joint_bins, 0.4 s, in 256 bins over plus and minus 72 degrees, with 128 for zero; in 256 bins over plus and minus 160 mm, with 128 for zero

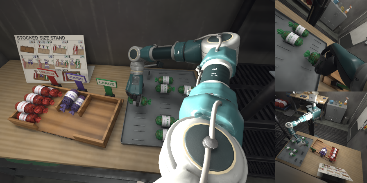R joints 90 86 -111 90 123 -85 -119, 343 -426 926, 0 -2 -100, -43 90 -2, 32, tips 15 13 124, 16 78 125, 6 44 64, -10 41 57, -21 40 52. Torso joints 752. Base. Head -55 48. Camera 98 -71 1471, 38 -54 -75, -82 -57 0

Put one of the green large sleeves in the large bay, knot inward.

139 142 148 155 121 136 200 46 128 128 128 128 128 128 128 129 127 127 129 128 128 129 127 128 128 128 128 128 128
